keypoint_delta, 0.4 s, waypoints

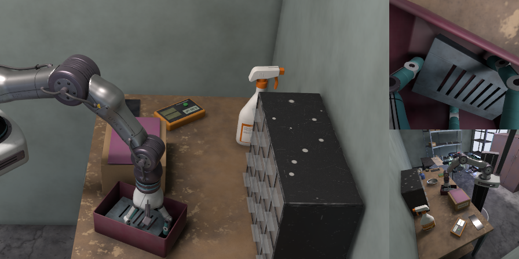R -56 1025 951, 1 100 0, -88 1 47, 94, tips 0 -51 123, 47 27 124, -48 28 124. Camera 1056, 4 61 80, 100 -6 0

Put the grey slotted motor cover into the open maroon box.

R500479500507500497494500504t500494500i503502500m497502500
